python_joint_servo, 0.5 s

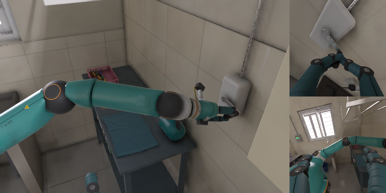R joints 76 48 15 118 -57 75 -81, 300 -99 1379, -8 99 -7, 99 7 -11, 126, tips 0 -75 146, 12 74 147, -12 74 147. L joints 126 38 -108 53 -108 36 17, 820 111 1196, 91 -3 -41, 26 -73 63, 0, tips 0 12 144, 12 6 140, -12 -14 147. Torso joints 457. Camera 374 -279 1634, 31 76 -56, 92 -39 -2
right.servo_j([1.331, 0.835, 0.269, 2.064, -0.990, 1.310, -1.405])
right.gripper.move(0.126)
right.move_thumb(0.000, -0.075, 0.146)
right.move_index(0.012, 0.074, 0.147)
right.move_middle(-0.012, 0.074, 0.147)
left.servo_j([2.200, 0.663, -1.894, 0.926, -1.886, 0.636, 0.290])
left.gripper.move(0.000)
left.move_thumb(0.000, 0.012, 0.144)
left.move_index(0.012, 0.006, 0.140)
left.move_middle(-0.012, -0.014, 0.147)
torso.move(0.457)

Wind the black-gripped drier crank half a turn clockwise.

right.servo_j([1.348, 0.838, 0.260, 2.062, -0.995, 1.306, -1.400])
left.servo_j([2.179, 0.729, -2.030, 1.030, -1.950, 0.531, -0.258])
left.move_thumb(0.000, -0.011, 0.131)
left.move_index(0.012, 0.010, 0.138)
left.move_middle(-0.012, 0.005, 0.137)
torso.move(0.456)
